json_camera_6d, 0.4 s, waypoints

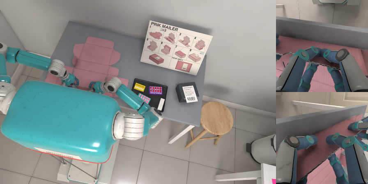R -298 -14 1303, -75 13 65, -29 -94 -15, 22, tips 0 -19 123, 18 0 123, 0 17 123, -19 0 122. L -399 -36 1299, 21 46 86, -80 59 -12, 1, tips 0 5 122, 6 0 122, 0 -9 122, -10 0 121. Base. Camera 1256, 10 -42 -90
{"right": {"position": [-0.298, -0.014, 1.303], "rotation": [-0.591, 0.303, -0.748, -0.289, -0.945, -0.154], "gripper": 0.022, "thumb": [0.000, -0.019, 0.123], "index": [0.018, 0.000, 0.123], "middle": [0.000, 0.017, 0.123], "ring": [-0.019, 0.000, 0.122]}, "left": {"position": [-0.399, -0.036, 1.299], "rotation": [0.564, 0.664, -0.490, -0.797, 0.592, -0.115], "gripper": 0.001, "thumb": [0.000, 0.005, 0.122], "index": [0.006, 0.000, 0.122], "middle": [0.000, -0.009, 0.122], "ring": [-0.010, 0.000, 0.121]}, "base": [0.000, 0.000, 0.000]}

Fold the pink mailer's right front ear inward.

{"right": {"position": [-0.263, -0.031, 1.268], "rotation": [-0.657, 0.334, -0.676, -0.389, -0.918, -0.075], "gripper": 0.029, "thumb": [0.000, -0.021, 0.123], "index": [0.021, 0.000, 0.123], "middle": [0.000, 0.022, 0.123], "ring": [-0.021, 0.000, 0.123]}, "left": {"position": [-0.401, -0.033, 1.306], "rotation": [0.568, 0.660, -0.492, -0.797, 0.590, -0.128], "gripper": 0.000, "thumb": [0.000, -0.015, 0.107], "index": [-0.023, 0.000, 0.098], "middle": [0.000, 0.018, 0.101], "ring": [0.014, 0.000, 0.103]}, "base": [0.000, 0.000, 0.000]}
